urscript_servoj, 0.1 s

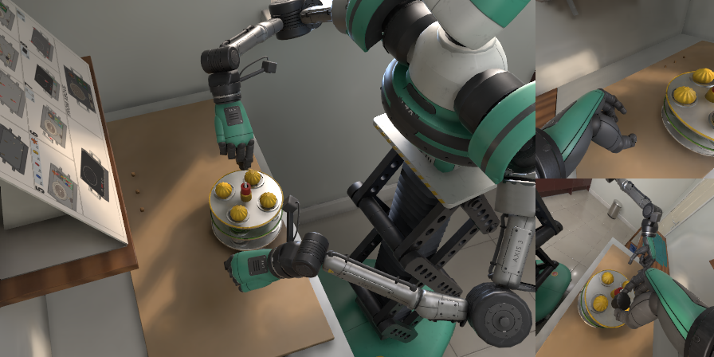R joints 27 57 -25 118 89 -79 -40, 381 -176 204, 0 0 -100, 18 98 0, 16, tips 15 25 124, 16 68 126, 7 45 63, -10 42 56, -22 42 51. L joints 34 38 -50 105 48 -54 39, 470 29 112, -13 -40 -91, -95 31 0, 28, tips 15 -17 124, 15 -76 125, 6 -44 74, -10 -40 66, -21 -39 59. Torso joints 377. Base. Camera 718 609 1152, -29 -57 -77, -89 45 0
servoj([0.4715, 0.9974, -0.4324, 2.0666, 1.5619, -1.3743, -0.6908]) # right
rq_move(212) # right
set_thumb([0.015, 0.025, 0.124]) # right
set_index([0.016, 0.068, 0.126]) # right
set_middle([0.007, 0.045, 0.063]) # right
set_ring([-0.010, 0.042, 0.056]) # right
set_little([-0.022, 0.042, 0.051]) # right
servoj([0.5953, 0.6608, -0.8654, 1.8374, 0.8326, -0.9465, 0.6876]) # left
rq_move(182) # left
set_thumb([0.015, -0.017, 0.124]) # left
set_index([0.015, -0.076, 0.125]) # left
set_middle([0.006, -0.044, 0.074]) # left
set_ring([-0.010, -0.040, 0.066]) # left
set_little([-0.021, -0.039, 0.059]) # left
set_torso([0.377])
set_base([0.000, 0.000, 0.0000])

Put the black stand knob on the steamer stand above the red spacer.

servoj([0.5947, 0.8778, -0.5220, 2.0266, 1.5032, -1.4310, -0.6366]) # right
rq_move(252) # right
set_thumb([0.017, 0.043, 0.119]) # right
set_index([0.018, 0.050, 0.120]) # right
set_little([-0.021, 0.042, 0.051]) # right
servoj([0.5951, 0.6609, -0.8653, 1.8387, 0.8324, -0.9466, 0.6884]) # left
rq_move(183) # left
